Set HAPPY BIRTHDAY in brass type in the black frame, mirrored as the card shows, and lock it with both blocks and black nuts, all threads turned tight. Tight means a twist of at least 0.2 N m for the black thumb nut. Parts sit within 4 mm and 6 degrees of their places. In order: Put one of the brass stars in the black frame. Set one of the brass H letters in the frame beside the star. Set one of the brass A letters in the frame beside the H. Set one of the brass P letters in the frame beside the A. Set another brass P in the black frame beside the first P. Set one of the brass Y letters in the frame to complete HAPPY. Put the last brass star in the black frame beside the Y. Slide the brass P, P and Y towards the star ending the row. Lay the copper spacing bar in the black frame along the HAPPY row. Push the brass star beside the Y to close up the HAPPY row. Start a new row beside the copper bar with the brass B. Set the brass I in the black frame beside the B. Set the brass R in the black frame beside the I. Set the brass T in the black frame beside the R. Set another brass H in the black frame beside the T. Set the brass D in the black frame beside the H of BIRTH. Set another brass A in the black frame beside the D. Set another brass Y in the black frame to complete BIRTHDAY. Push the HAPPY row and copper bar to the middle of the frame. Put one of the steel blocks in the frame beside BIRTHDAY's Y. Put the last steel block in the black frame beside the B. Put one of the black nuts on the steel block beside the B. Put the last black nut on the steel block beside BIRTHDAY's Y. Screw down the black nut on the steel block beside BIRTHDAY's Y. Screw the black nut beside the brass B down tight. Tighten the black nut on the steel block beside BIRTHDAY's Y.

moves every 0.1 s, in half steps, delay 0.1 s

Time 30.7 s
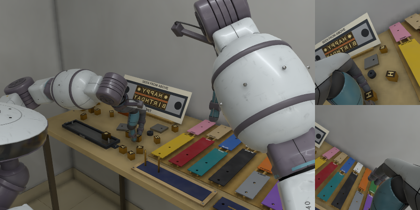C523 R543571417500600500564500577119t521486652i530630654m506630655e556592317 L482635500503600503461504408005t522461653i524424655m508446592e369607527

Lt501492498i501509498m500501496
Lt501488497i502512497
L500498500m500500496
L500484500m500500496
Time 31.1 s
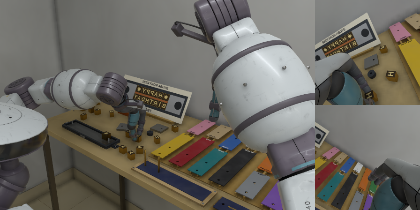C523 R543571417500600500564500577119t521486652i530630654m506630655e556592317 L482635500503600503461504408003t522460653i524426654m508446589e369606527

L500466500i501510497m500500496
L501452498m500500496
L498444499500504500500m500500496
L483444503500522500500
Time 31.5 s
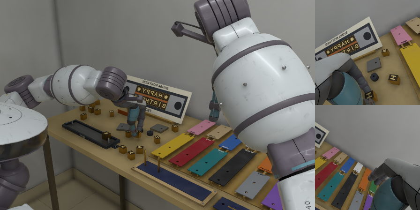C523 R543571417500600500564500577119t521486652i530630654m506630655e556592317 L482629500503600503461504408003t521459653i524426654m509446584e370604526

L465454508500542500500m500500497
L450464512500560500500e394516501
L442472515498572499500m500499498e381526495
L438478515498578499500
